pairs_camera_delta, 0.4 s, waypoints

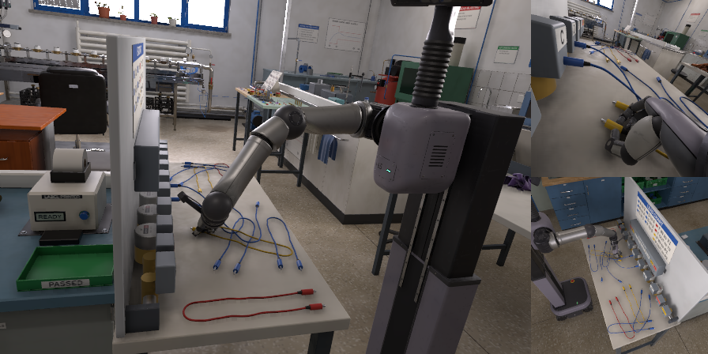R -189 157 1041, -58 68 44, 38 -26 89, 2, tips 15 28 90, 16 47 91, 6 37 61, -8 34 54. Base. Camera 1352, 10 -94 -32

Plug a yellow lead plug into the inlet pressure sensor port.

position x=+3 y=-27 z=-9 grip=-2 thumb thumb_x=+2 thumb_y=+16 thumb_z=-9 index index_x=+3 index_y=-14 index_z=-10 middle middle_x=+0 middle_y=+0 middle_z=-4 ring ring_x=+0 ring_y=+0 ring_z=-3 | base forward=+0 left=+0 turn_left=+0.0
